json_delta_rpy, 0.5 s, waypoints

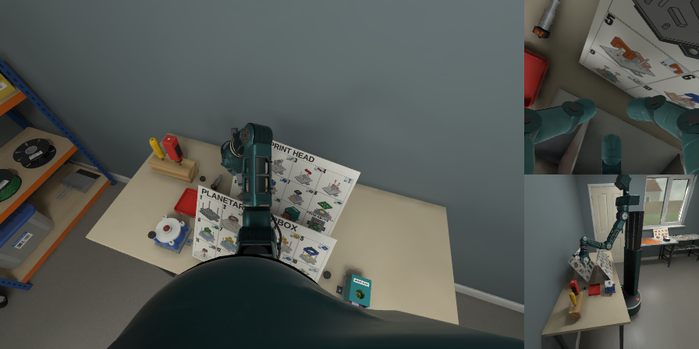R 558 -51 196, 6 -4 -100, -59 -81 -1, 33, tips 0 -25 152, 21 12 152, -21 12 152. Base. Camera 99 -17 861, 55 -13 -82, -23 -97 0

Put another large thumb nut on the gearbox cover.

{"arm": {"position": {"x": -112.5, "y": -160.1, "z": -4.1}, "rotation": {"roll": 0.5, "pitch": 1.8, "yaw": -21.3}, "index": {"index_x": -0.4, "index_y": -0.2, "index_z": 0.1}, "middle": {"middle_x": -0.4, "middle_y": 0.1, "middle_z": 0.1}}, "base": {"forward": 0.2, "left": 0.0, "turn_left": 0.0}}
